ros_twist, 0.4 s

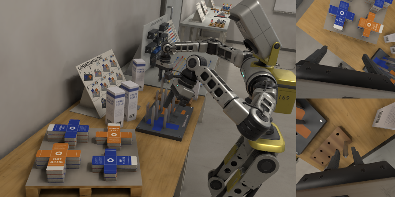R 528 -371 116, 0 0 -100, 80 -60 0, 36. L 417 382 266, 35 13 -93, 34 -94 0, 110. Base. Camera 358 1423 771, 13 -91 -40, -98 -18 9

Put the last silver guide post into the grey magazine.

right_twist: {linear: {x: 0.000, y: 0.000, z: -0.041}, angular: {x: 0.00, y: 0.00, z: 0.00}}
right_gripper: {position: 0.036}
left_twist: {linear: {x: 0.000, y: 0.000, z: 0.000}, angular: {x: 0.00, y: 0.00, z: 0.00}}
left_gripper: {position: 0.110}
cmd_vel: {linear: {x: 0.000, y: 0.000}, angular: {z: 0.000}}
